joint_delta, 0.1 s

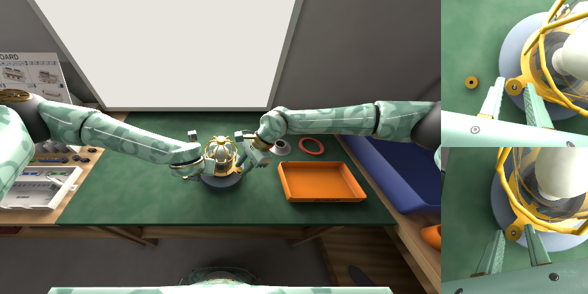R joints 99 34 -112 99 -87 61 -73, 458 -77 68, -15 40 -90, 93 36 1, 30. L joints 100 25 -114 121 -154 85 73, 454 67 69, 43 -5 -90, -16 -99 -1, 29. Torso joints 293. Base. Head 0 49. Camera 162 0 525, 66 0 -75, 0 -100 0

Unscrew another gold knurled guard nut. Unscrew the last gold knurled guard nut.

R502513498529472467603500 L502521495509508456450500 B500500500
